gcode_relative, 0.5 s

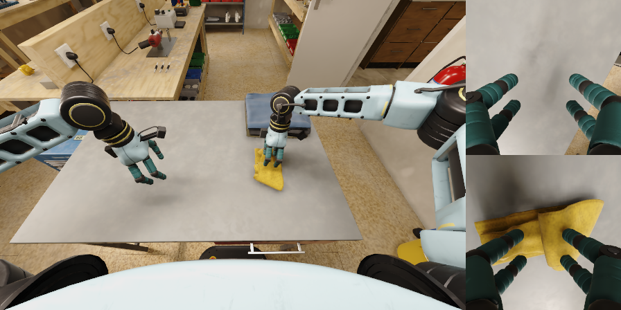R 449 -140 181, -20 2 -98, -97 13 20, 44, tips 19 -30 131, 19 30 131, -19 29 131, -19 -30 131. L 357 229 266, 0 -14 -99, -94 -34 5, 58, tips 19 37 131, 19 -37 131, -19 -37 131, -19 38 131. Base. Head 0 55. Camera 126 1 662, 57 0 -82, 0 -100 0

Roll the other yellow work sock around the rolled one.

T1 G91 G1 X-28.7 Y-0.4 Z18.6 A-1.9 B-11.5 C-5.9 S44.6
T2 G91 G1 X-0.2 Y-0.3 Z0.1 A0.0 B0.0 C0.0 S58.3
